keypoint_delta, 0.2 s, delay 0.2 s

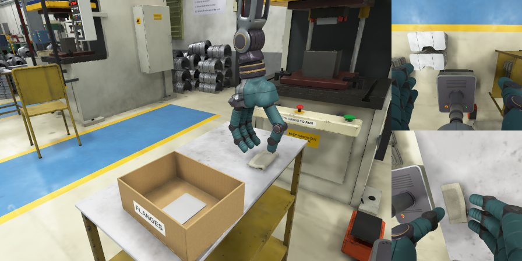R 214 383 764, 14 98 -13, -64 19 75, 59, tips 0 -45 232, 37 42 235, 0 43 235, -37 42 234. L 365 138 -95, 0 100 0, -77 0 64, 202, tips 0 120 232, 37 -117 234, 0 -117 234, -37 -117 234. Camera 1169, -2 39 92, 100 4 0

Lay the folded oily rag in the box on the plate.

R519490482465517515477492539t500499500i500500500m500500500r500500500 L500500500500500500500500500
